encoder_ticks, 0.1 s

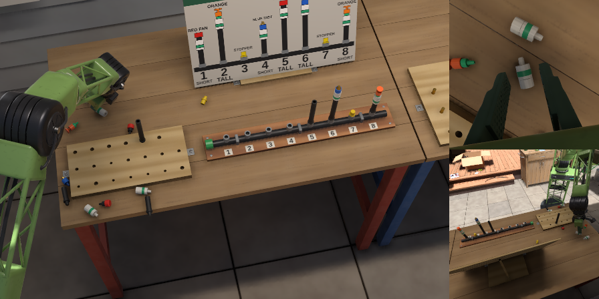R joints -9 55 80 31 42 86, 1015 232 44, 7 36 -93, 98 -18 0, 37. Torso joints 641. Base. Camera 136 -607 1736, 45 21 -87, 40 -92 -1
1949,2670,2957,2402,2531,3029,37,641,0,0,2048

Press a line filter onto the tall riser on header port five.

1948,2679,2966,2413,2514,3015,31,641,0,0,2048
